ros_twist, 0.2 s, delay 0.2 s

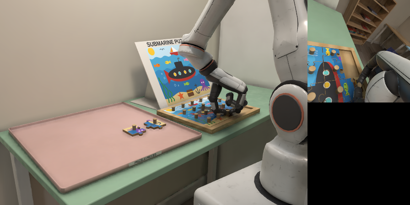R 459 -228 17, -1 -4 -100, -53 -84 4, 0, tips 24 51 154, 26 80 156, 9 64 89, -14 60 80, -31 59 73. Base. Camera -204 538 374, 80 -53 -30, -55 -83 -1

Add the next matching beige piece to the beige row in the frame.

twist: {linear: {x: 0.001, y: -0.004, z: 0.007}, angular: {x: 0.00, y: 0.00, z: 0.00}}
gripper: {position: 0.000}
thumb: {thumb_x: -0.004, thumb_y: -0.030, thumb_z: 0.010}
index: {index_x: -0.005, index_y: 0.028, index_z: 0.019}
middle: {middle_x: 0.000, middle_y: 0.000, middle_z: 0.000}
ring: {ring_x: 0.000, ring_y: -0.009, ring_z: 0.004}
little: {little_x: 0.000, little_y: 0.000, little_z: 0.000}
cmd_vel: {linear: {x: 0.000, y: 0.000}, angular: {z: 0.00}}
